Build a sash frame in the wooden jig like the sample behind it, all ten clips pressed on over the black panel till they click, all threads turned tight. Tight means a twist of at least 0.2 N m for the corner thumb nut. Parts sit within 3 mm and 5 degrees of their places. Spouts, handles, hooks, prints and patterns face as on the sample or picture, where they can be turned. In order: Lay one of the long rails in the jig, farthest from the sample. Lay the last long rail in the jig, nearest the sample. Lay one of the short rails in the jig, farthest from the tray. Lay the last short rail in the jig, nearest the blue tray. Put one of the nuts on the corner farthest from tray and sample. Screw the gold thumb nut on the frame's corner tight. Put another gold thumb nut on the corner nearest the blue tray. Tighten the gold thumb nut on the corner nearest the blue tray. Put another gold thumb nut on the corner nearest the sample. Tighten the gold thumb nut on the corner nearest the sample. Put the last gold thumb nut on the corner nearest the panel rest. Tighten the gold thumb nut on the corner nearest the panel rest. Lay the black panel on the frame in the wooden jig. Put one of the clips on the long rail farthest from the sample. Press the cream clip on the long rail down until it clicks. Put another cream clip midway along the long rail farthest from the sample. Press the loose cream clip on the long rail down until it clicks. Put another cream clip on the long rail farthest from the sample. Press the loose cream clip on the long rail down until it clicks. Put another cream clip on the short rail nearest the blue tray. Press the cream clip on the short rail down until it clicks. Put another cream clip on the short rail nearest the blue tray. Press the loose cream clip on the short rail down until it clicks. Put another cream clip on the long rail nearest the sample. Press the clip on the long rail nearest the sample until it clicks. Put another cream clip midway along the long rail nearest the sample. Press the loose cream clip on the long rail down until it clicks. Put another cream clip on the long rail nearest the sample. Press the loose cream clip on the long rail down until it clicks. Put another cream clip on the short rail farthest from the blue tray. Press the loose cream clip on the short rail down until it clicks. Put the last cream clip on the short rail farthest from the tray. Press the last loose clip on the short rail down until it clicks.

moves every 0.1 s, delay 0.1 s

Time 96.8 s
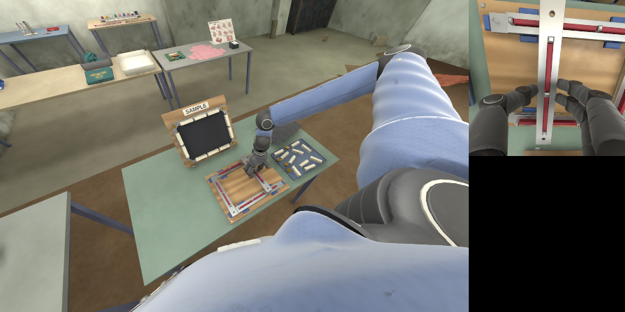C553 R535697372497600498414497449030t500473676i515526678m485526678e630554370

R548509528e538500472
R536509520e529508477
R523507512e520512483
R511503505
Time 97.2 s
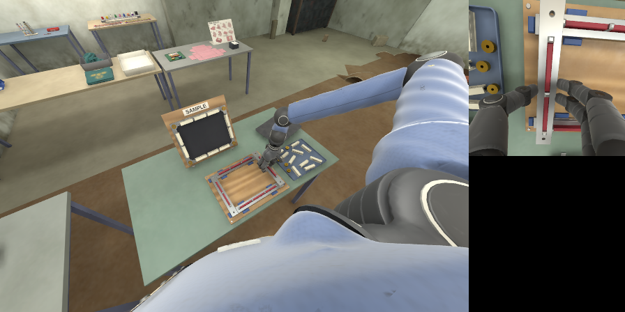C553 R552702381497600498414497449030t500473676i515526678m485526678e642556360

R502499501
hold
hold
hold
